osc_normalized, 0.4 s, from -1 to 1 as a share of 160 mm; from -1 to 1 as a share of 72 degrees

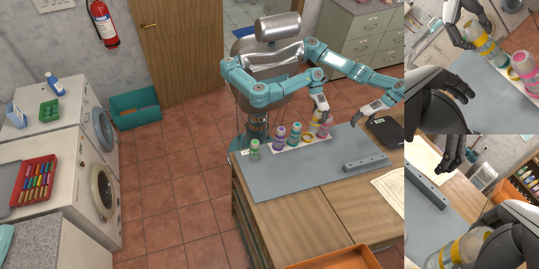R 451 98 1085, 0 0 -100, 100 1 0, 39, tips 15 19 124, 21 72 125, 4 73 125. L 552 265 1089, -1 -1 -100, 6 100 -1, 70, tips 15 -4 125, 21 -89 125, 5 -89 125. Base. Camera 1172 -623 2063, -64 10 -76, 27 96 -9

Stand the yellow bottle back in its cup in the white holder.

[-0.144, 0.006, -0.280, 0.000, 0.000, 0.000, 0.51, 0.000, 0.000, 0.000, 0.000, 0.000, 0.000, 0.000, 0.000, 0.000, 0.010, 0.028, -0.021, -0.005, -0.008, -0.056, -0.46, 0.000, 0.000, 0.000, 0.000, 0.000, 0.000, 0.000, 0.000, 0.000, 0.000, 0.000, 0.000]
